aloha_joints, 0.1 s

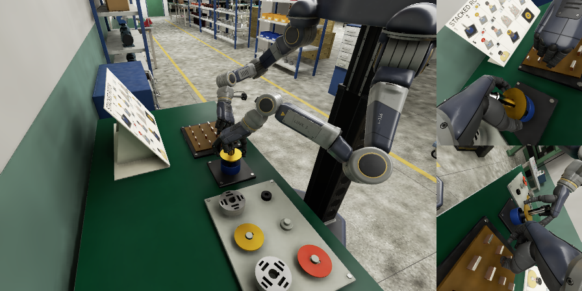R joints 72 50 -98 101 74 -55 -74, 451 -150 45, 40 0 -92, 0 100 0, 20, tips 15 22 124, 16 71 125, 6 43 74, -10 40 66, -21 39 60. L joints 33 43 -79 101 28 -73 28, 477 21 75, -2 -1 -100, -87 49 1, 77, tips 15 -2 125, 24 -94 126, 6 -94 126, -10 -43 56, -22 -42 51. Torso joints 605. Base. Camera 745 612 564, -28 -77 -58, -94 35 -1
[0.574, 0.745, -1.371, 1.759, 0.484, -1.267, 0.480, 0.80, 0.015, -0.002, 0.125, 0.024, -0.094, 0.126, 0.006, -0.094, 0.126, -0.010, -0.043, 0.056, -0.022, -0.042, 0.051, 1.252, 0.870, -1.708, 1.771, 1.289, -0.958, -1.286, 0.21, 0.015, 0.022, 0.124, 0.016, 0.071, 0.125, 0.006, 0.043, 0.074, -0.010, 0.040, 0.066, -0.021, 0.039, 0.060, 0.605, 0.000, 0.000, 0.000]

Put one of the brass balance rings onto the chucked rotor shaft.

[0.577, 0.743, -1.372, 1.762, 0.482, -1.268, 0.479, 0.85, 0.015, 0.000, 0.125, 0.024, -0.097, 0.126, 0.006, -0.097, 0.126, -0.010, -0.043, 0.056, -0.021, -0.041, 0.052, 1.252, 0.870, -1.708, 1.771, 1.289, -0.958, -1.286, 0.21, 0.015, 0.022, 0.124, 0.016, 0.071, 0.125, 0.006, 0.044, 0.074, -0.010, 0.040, 0.066, -0.021, 0.039, 0.060, 0.605, 0.000, 0.000, 0.000]
